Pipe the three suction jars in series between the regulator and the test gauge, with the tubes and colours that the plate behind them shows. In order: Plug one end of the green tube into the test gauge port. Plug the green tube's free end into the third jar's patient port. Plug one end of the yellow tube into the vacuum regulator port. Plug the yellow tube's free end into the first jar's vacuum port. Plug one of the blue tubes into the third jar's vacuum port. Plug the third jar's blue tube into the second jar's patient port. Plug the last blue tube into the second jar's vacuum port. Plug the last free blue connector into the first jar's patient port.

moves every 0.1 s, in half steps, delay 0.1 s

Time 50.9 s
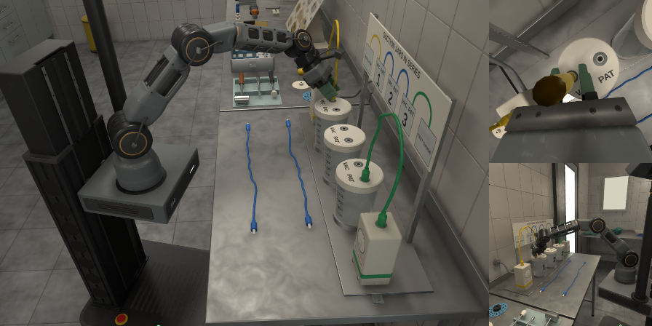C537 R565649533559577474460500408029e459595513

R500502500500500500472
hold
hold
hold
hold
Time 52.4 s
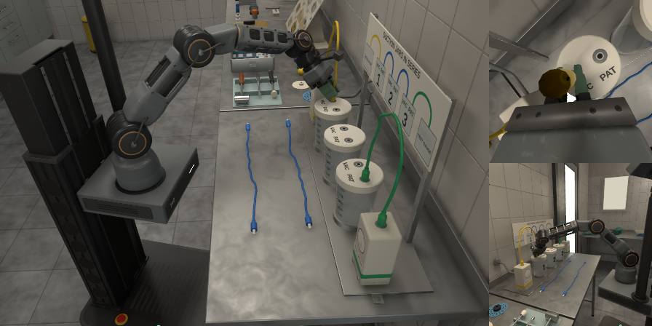C537 R565650533556576469450502413015e461597514

R498558498502534512500
R498556498504526510500
R498558498504504510500
R498560500504482512500
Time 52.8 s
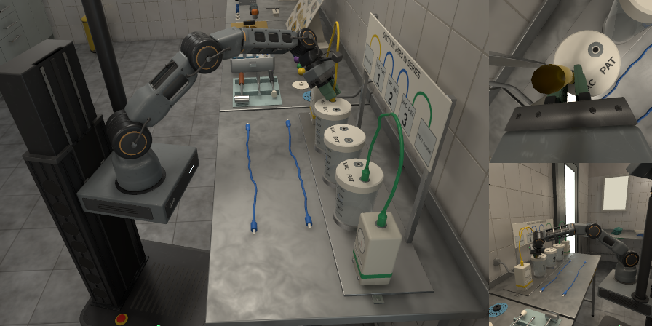C537 R565652533550577460436502424016e465603517

R498564500502468512500
R498562498502464510500
R500542498500476508500
R500520496496490506500
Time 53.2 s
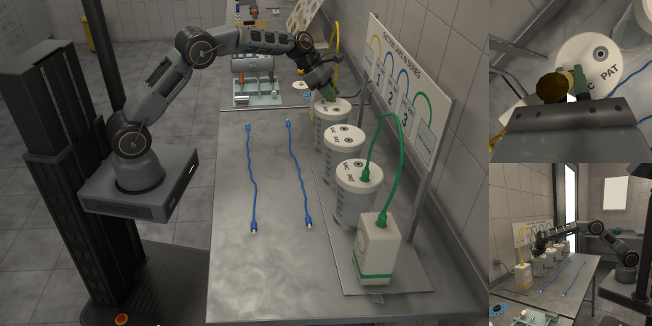C537 R565652533556577471452502412016e461598514

R500508498496496502500
R500498498
R500496498498500500500
R500496498498500498513
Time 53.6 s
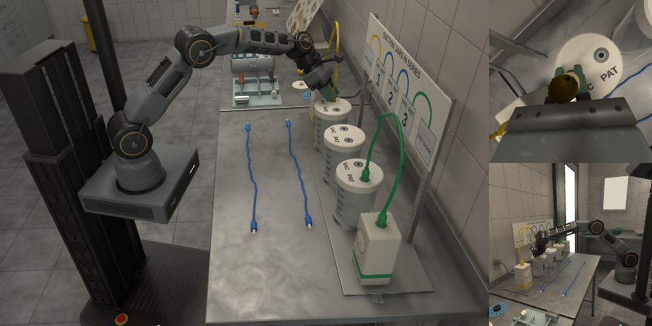C537 R565652533556577471454500411015e461597514

R500494498
hold
hold
hold
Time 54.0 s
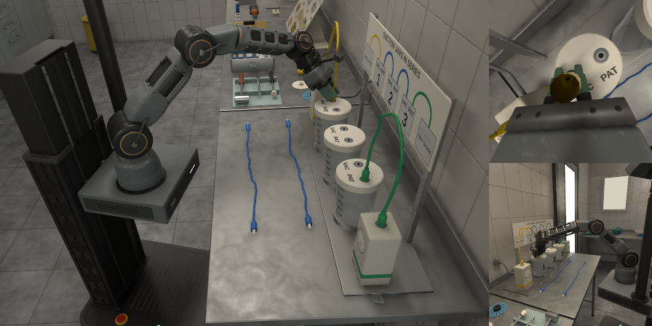C537 R565651533557577470454500411022e461597514

hold
hold
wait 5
R500500502
hold
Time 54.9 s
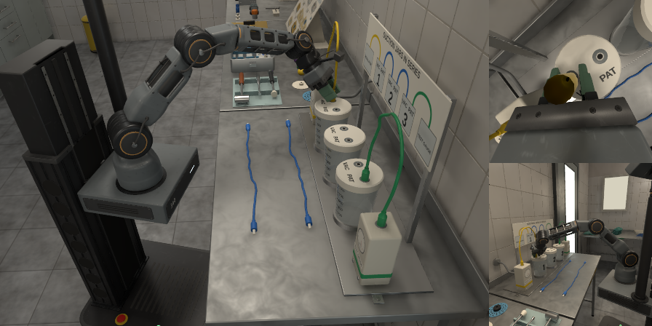C537 R565651533557577470454500411028e461597514

hold
hold
R490496504500498502514
R478492509498494502500
R464488513494490504500
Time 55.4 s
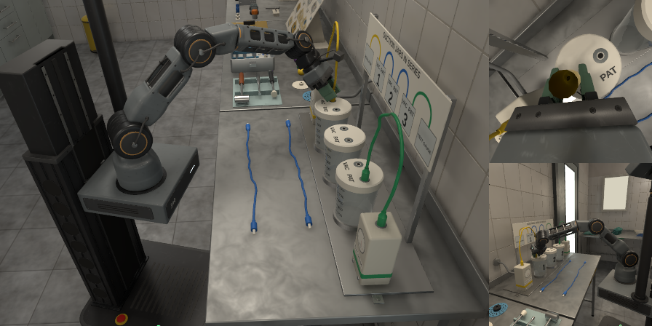C537 R563651534556577470454499411028e459595514

R454488513490486508500
R448490507484480510500
R448494497480476511500
R452500485478478515500
